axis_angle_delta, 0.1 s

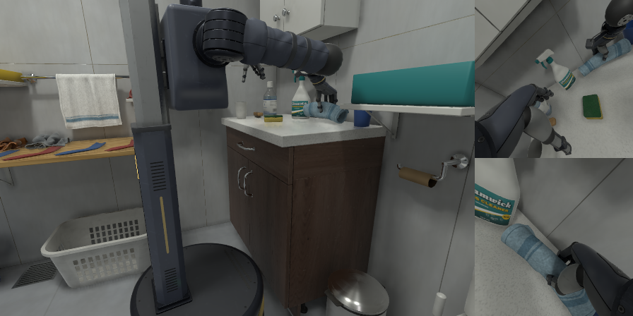R 674 56 920, 0 0 -100, 99 11 0, 9, tips 16 37 123, 21 61 125, 4 62 124, -12 59 122, -27 61 110. L 443 319 1082, 14 -1 -99, -99 1 -14, 96, tips 15 12 123, 21 -106 124, 4 -107 125, -12 -107 121, -28 -101 104. Base. Camera -173 -810 1000, 40 88 -26, 91 -42 -3

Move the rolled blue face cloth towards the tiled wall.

right position: 1.7 -0.1 -1.1; rotation: 0.18 -0.50 -0.85 0.8; gripper: 0.0; thumb: 0.1 0.8 -0.3; index: 0.0 -0.7 -0.2; middle: 0.0 0.0 0.0; ring: 0.0 -0.1 -0.1; little: 0.0 -0.1 0.0
left position: 0.0 0.0 0.0; thumb: 0.0 0.0 0.0; index: 0.0 0.0 0.0; middle: 0.0 0.0 0.0; ring: 0.0 0.0 0.0; little: -0.1 -0.3 -0.2
base: 0.0 0.0 0.0
